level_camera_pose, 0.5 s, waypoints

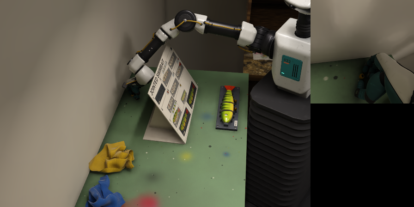R -179 1230 1593, -3 100 5, -55 -6 83, 13, tips 17 27 106, 17 66 108, 7 44 74, -10 40 66, -21 40 59. Base. Camera 1226, -3 63 78, 100 5 0
R455807648497600505445494583013t500500500i500500500m500500500r500500500l500500500 B500500500

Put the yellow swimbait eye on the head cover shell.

R455808648497600505445494583006t501504501i501495500r500500499
